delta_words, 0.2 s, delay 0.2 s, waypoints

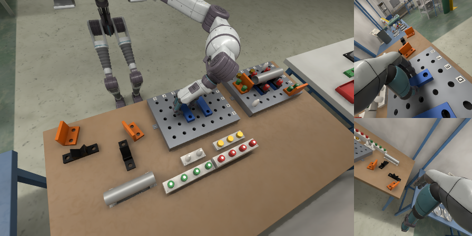R -575 358 439, 0 100 0, 38 0 -92, 119, tips 21 -14 152, 30 130 154, 6 130 155. L 90 603 427, 1 100 0, 90 -1 44, 30, tips 22 -32 153, 33 -82 154, 9 -82 154. Base. Camera 674, 7 85 52, 100 -9 0

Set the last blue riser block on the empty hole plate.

R right 1 tipaway 0t500500500 L down 8 tipaway 1 cw 1 tipleft 1 close 15t503470490i498514496m498513495 B500499500
